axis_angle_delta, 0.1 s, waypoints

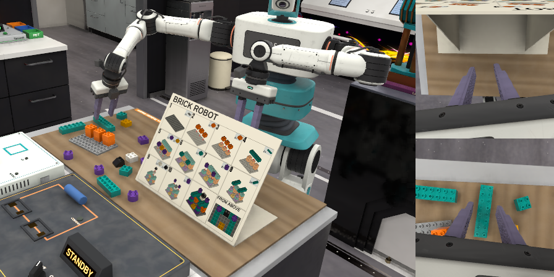R 374 -570 60, -14 -39 -91, -94 34 0, 51. L 451 70 187, 21 -2 -98, -9 -100 0, 41. Base. Camera 1528 542 748, -79 -43 -44, -51 86 6

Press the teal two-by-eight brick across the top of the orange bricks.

right position: 0.0 0.0 0.1; rotation: 0.56 -0.33 0.76 0.1
left position: 0.0 0.0 0.0; rotation: 0.01 0.11 -0.99 0.5
base: 0.0 0.0 0.0
